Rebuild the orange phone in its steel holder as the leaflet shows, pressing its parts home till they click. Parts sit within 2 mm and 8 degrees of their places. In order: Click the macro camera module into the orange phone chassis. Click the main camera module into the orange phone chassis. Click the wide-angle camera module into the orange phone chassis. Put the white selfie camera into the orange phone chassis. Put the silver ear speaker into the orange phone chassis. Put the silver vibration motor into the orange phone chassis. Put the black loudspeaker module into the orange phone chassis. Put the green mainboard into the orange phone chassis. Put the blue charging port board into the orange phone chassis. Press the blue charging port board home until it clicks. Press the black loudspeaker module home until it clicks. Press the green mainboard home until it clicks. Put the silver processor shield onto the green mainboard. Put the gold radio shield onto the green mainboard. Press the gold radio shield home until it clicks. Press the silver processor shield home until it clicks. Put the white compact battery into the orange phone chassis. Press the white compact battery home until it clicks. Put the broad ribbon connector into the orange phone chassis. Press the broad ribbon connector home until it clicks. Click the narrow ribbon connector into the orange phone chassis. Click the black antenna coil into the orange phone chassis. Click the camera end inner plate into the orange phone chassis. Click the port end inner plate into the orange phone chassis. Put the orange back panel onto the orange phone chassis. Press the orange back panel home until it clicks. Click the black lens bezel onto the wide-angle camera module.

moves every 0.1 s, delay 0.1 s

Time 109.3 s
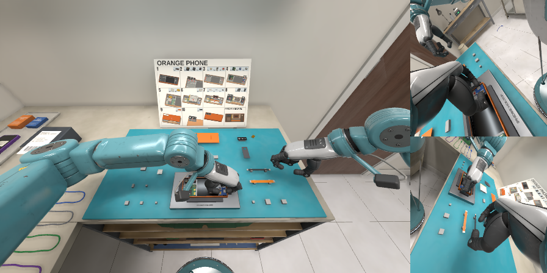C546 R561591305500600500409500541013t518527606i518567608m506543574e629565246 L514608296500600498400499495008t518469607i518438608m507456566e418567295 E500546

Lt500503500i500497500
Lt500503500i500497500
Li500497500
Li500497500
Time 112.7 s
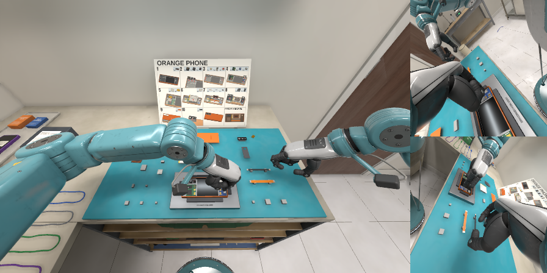C546 R561591305500600500409500541013t518527606i518567608m506543574e629565246 L514600296499600498400499495000t524454581i517449626m506457576e419563297 E500546

L500510501
L500507501t499500500
L500504501
L500504502
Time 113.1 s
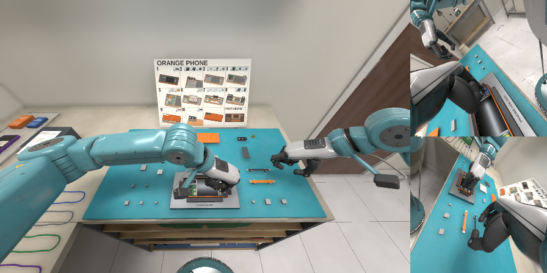C546 R561591305500600500409500541013t518527606i518567608m506543574e629565246 L514604296500600499400500495000t521456580i517452624m506457575e418565296 E500546

L499504500
L499504498
L500505498i500498501
L501505500
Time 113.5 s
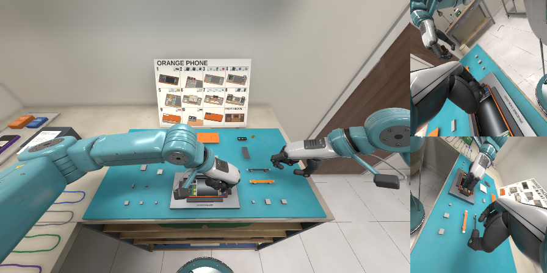C546 R561592305500600500409500541013t518527606i518567608m506543574e629565246 L514604296500600500400500495000t521456580i517454624m506457575e418566296 E500546

L499505500500500500500
L496506500i499496501
L497507500
L499508501i499496501
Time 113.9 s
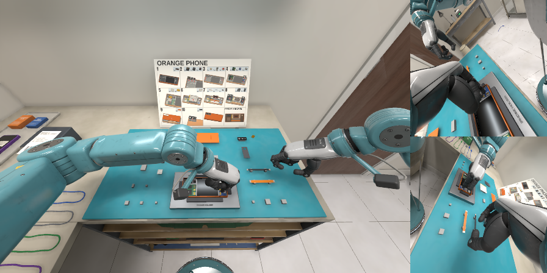C546 R561592305500600500409500541013t518527606i518567608m506543574e629565246 L514604297501600500400501495000t521456580i518454624m506457575e418566296 E500546

L499509501
L499509500
hold
L498508500i498492503
L498502500i498491503
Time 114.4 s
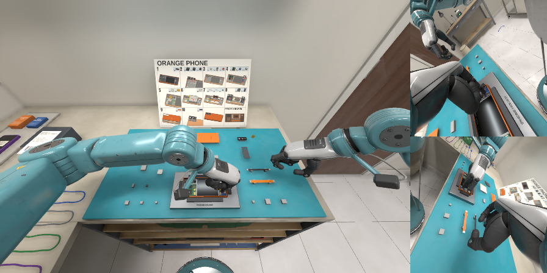C546 R561592305500600500409500541013t518527606i518567608m506543574e629565246 L514604297501600500400501495000t521456580i518456623m506457575e418566296 E500546

L498496501
L499493510
L500492519i500498501
L500498521i501504499
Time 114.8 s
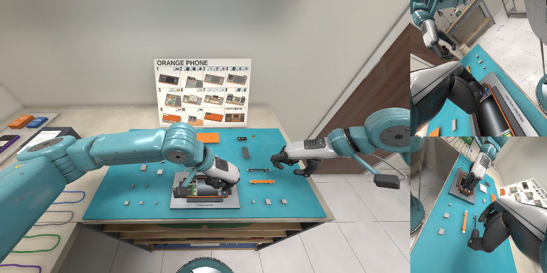C546 R561591305500600500409500541013t518527606i518567608m506543574e629565246 L514603298500600500400500495000t521456580i516447626m506457575e418565296 E500546

L500504517
L500506509i500504499
L500505503
L500506500
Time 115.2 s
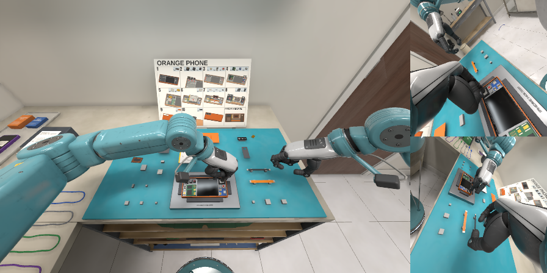C546 R561591305500600500409500541013t518527606i518567608m506543574e629565246 L514603305500600499400500495000t521456580i517451625m506457575e419564297 E500546

L500507500
L499509500
L498510500
L498510500
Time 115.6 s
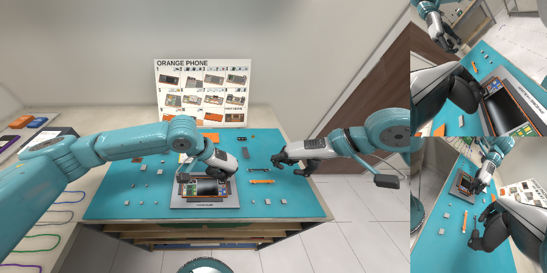C546 R561592305500600500409500541013t518527606i518567608m506543574e629565246 L514604305501600500400501495000t521456580i517454624m506457575e419565297 E500546

L498508500i500497501
L497502500
L494495499i499496501
L479493494e480492496
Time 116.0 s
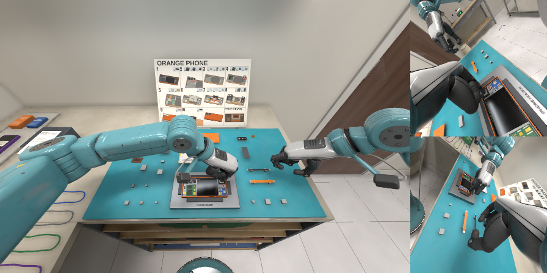C546 R561592305500600500409500541013t518527606i518567608m506543574e629565246 L514604305501600500400501495000t521456580i518453624m506457575e419565297 E500546

L463493488
L452497485i500502500
L452500485i500503499
L462503488
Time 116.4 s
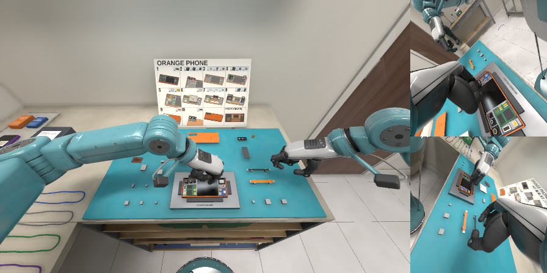C546 R561591305500600500409500541013t518527606i518567608m506543574e629565246 L501602301500600500400500495000t521456580i517451625m506457575e406562292 E500546

L475506492i500501500
L487507496
L495506500i500499500
L499504501
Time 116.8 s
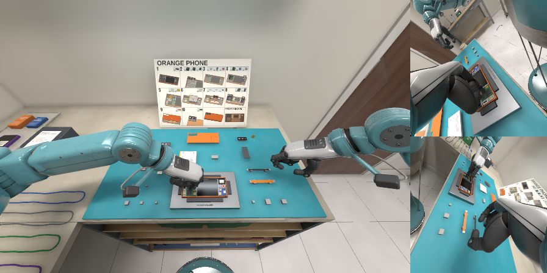C546 R561591305500600500409500541013t518527606i518567608m506543574e629565246 L489604298500600500400500495000t521456580i517453624m506457575e395562285 E500546

L500504502
L500504500
L499504498
L500504498
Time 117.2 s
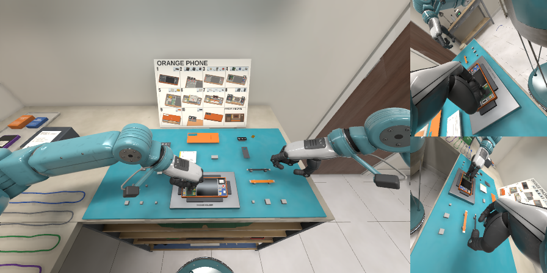C546 R561591305500600500409500541013t518527606i518567608m506543574e629565246 L489604298501600500400501495000t521456580i518455624m506457575e394563284 E500546

L501505500i500498501
L499505500
L496506500i499497501
L497507501i499495501
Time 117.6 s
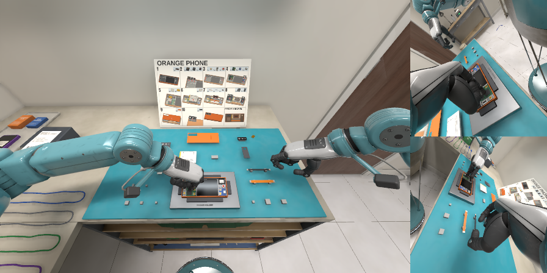C546 R561592305500600500409500541013t518527606i518567608m506543574e629565246 L489604298501600500400501495000t521456580i518455624m506457575e395563285 E500546

L499508501i499495501
L499509501
L498510500i499495502
L498509500
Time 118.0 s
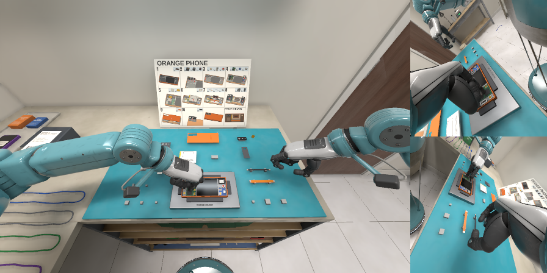C546 R561592305500600500409500541013t518527606i518567608m506543574e629565246 L489605298501600500400501495000t521456580i518455623m506457575e395563285 E500546

L498508500i499494502
L498503500i498493502
L498497500
L499491500i499494502
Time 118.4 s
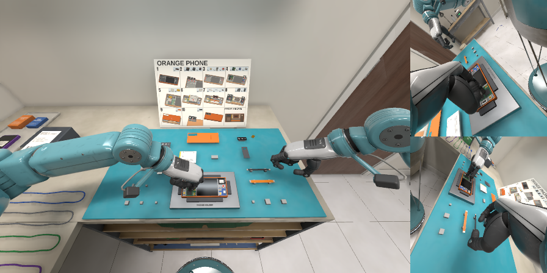C546 R561592305500600500409500541013t518527606i518567608m506543574e629565246 L489604298501600500400501495000t521456580i517453624m506457575e394563285 E500546

L500487500i499498501
L500491500i500503499
L500497500i501504499
hold
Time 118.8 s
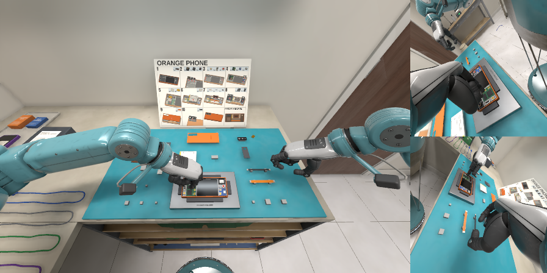C546 R561591305500600500409500541013t518527606i518567608m506543574e629565246 L489600298500600500400500495000t521456580i517450625m506457575e394561285 E500546

hold
Lt500500502i499498500
L500500500t499502518i498484504
Lt497519538i497463503
Lt495542541i497454501
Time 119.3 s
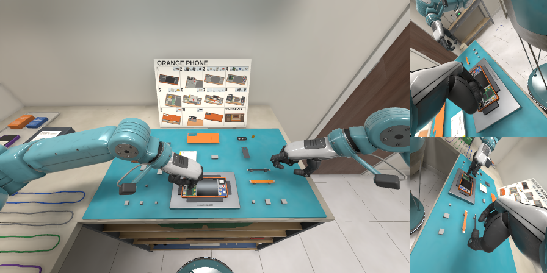C546 R561591305500600500409500541013t518527606i518567608m506543574e629565246 L489600298500600500400500495000t521456584i517450625m506457575e395561285 E500546

Lt496553526i500455496
Lt498539509
Lt499521499i501484496
Lt499508498
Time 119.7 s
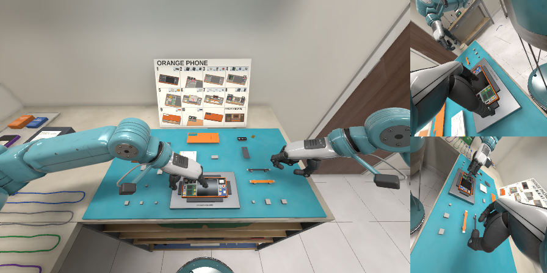C546 R561591305500600500409500541013t518527606i518567608m506543574e629565246 L489600298500600500400500495061t516504625i515399625m506457575e395561285 E500546

hold
L500499500t500492501i500506502
L500496500t500486501i500511501
L498493502t500485499i500512501
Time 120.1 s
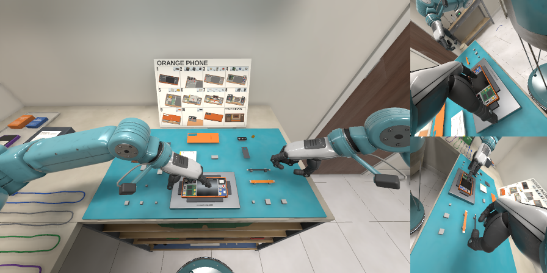C546 R561591305500600500409500541013t518527606i518567608m506543574e629565246 L489600298500600500400500495069t515510623i515395624m506457575e395561285 E500546

L495492504499501500500t500488494i500511497
L491494507t500489487i500511490
L487497509t501489484i501514482
L484499511499500500500t501490487i501511485
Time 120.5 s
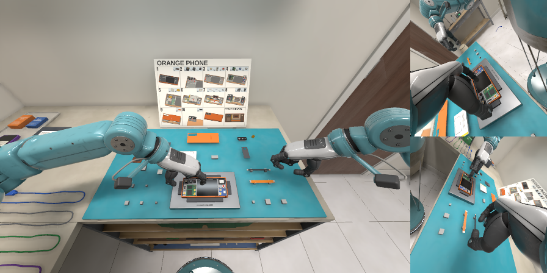C546 R561591305500600500409500541013t518527606i518567608m506543574e629565246 L487597299500600499400500496042t515492619i515412622m506457575e393559285 E500546

L483500511t501488493i501510491
L483500512499501500500t501490497i501510498
L482500512498501500500t500495499i500505500
L482500512t500499500i500505500e492494494
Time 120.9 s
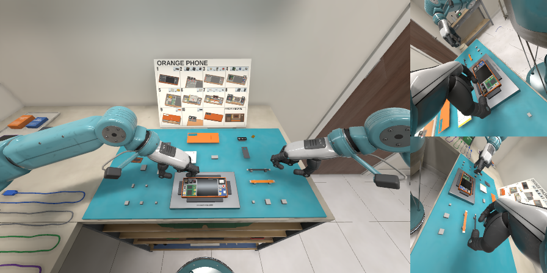C546 R561591305500600500409500541013t518527606i518567608m506543574e629565246 L480597304500600498400500496021t517478607i517427607m506457575e389558282 E500546

L482501512i500503500
L483500512499501500500
L483500511t500497500i500502500
L483501511498501501500t500499500
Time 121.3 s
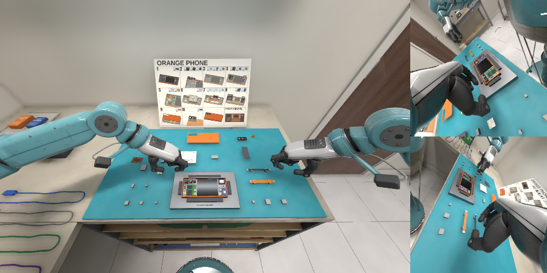C546 R561591305500600500409500541013t518527606i518567608m506543574e629565246 L472597309500600496400500497018t517477607i517432608m506457575e386556279 E500546

L483502511t501496499i501504499m500500498
L484504511499500500500t500499500i500501500m500499500
L487507509499500500500t500497499i500503499m500500499
L490510507499501500500t500499500i499498500m500500501
